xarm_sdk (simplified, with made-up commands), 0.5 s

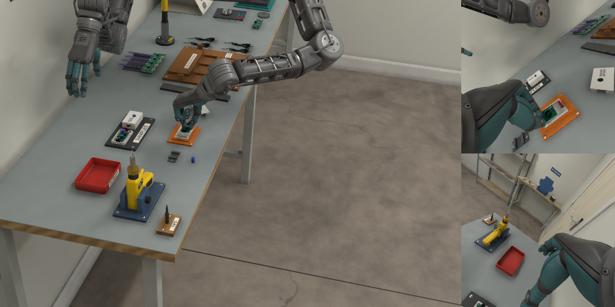R 609 -184 1038, 0 0 -100, 100 0 0, 96, tips 15 -12 123, 21 106 124, 4 106 125, -13 107 122. L 464 49 859, 0 -2 -100, 8 100 -2, 0, tips 15 -36 125, 16 -57 127, 6 -45 65, -10 -42 57. Base. Camera 1992 475 1869, -80 -15 -57, -22 98 4
right.set_servo_cartesian([608.9, -183.7, 1038.2, -180.0, 0.0, 90.0])
right.set_gripper_position(850)
right.move_thumb(14.9, -12.0, 123.1)
right.move_index(21.1, 105.7, 124.2)
right.move_middle(3.9, 106.3, 125.3)
right.move_ring(-12.6, 106.7, 121.6)
left.set_servo_cartesian([463.8, 48.8, 858.9, -178.7, 0.2, 175.2])
left.set_gripper_position(0)
left.move_thumb(15.2, -35.9, 125.2)
left.move_index(15.8, -56.9, 126.6)
left.move_middle(6.4, -44.6, 65.2)
left.move_ring(-10.0, -42.1, 57.0)
base.move(0.0, 0.0, 0.0)

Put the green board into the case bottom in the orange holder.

right.set_servo_cartesian([609.1, -183.6, 1038.3, -180.0, 0.0, 90.0])
left.set_servo_cartesian([452.4, 35.3, 844.8, -178.4, 0.5, 179.5])
left.move_thumb(16.1, -46.2, 121.9)
left.move_index(17.4, -46.3, 123.3)
left.move_middle(6.4, -44.6, 65.1)
left.move_ring(-10.0, -42.2, 56.9)
base.move(-0.1, 0.0, 0.0)
